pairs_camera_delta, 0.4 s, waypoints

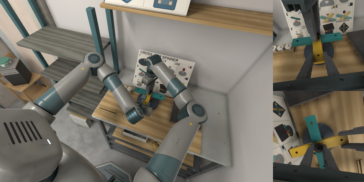R 92 3 933, -2 63 77, -71 54 -46, 29. L 59 79 888, 26 -14 96, 94 28 -21, 36. Camera 851, 2 -64 -77

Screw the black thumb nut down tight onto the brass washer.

R: position x=+1 y=+0 z=+0 rotation rx=+0.5 ry=-22.5 rz=-27.2 grip=+13 | L: position x=+0 y=+0 z=+0 rotation rx=+0.1 ry=-0.1 rz=-0.1 grip=-36
